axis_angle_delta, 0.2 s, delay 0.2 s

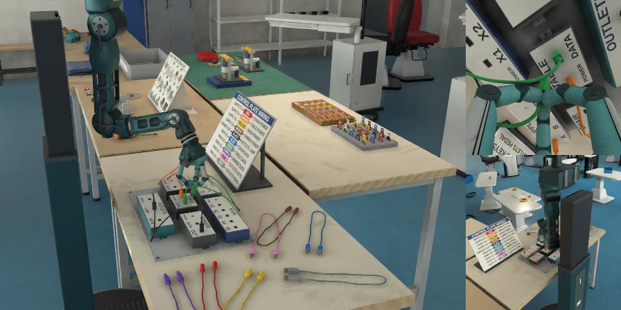R 313 -184 917, 0 0 -100, -51 86 0, 1, tips 0 -10 138, 6 3 134, -8 5 139. Base. Camera -121 -1898 1744, 30 88 -37, 95 -32 0

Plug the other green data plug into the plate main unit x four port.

position: 3.8 -5.4 3.3; rotation: -0.06 -0.14 -0.99 24.7; gripper: 0.0; thumb: 0.0 0.8 -0.6; index: -0.5 -0.3 -0.4; middle: 1.3 -0.7 -1.0
base: 0.0 0.0 0.0
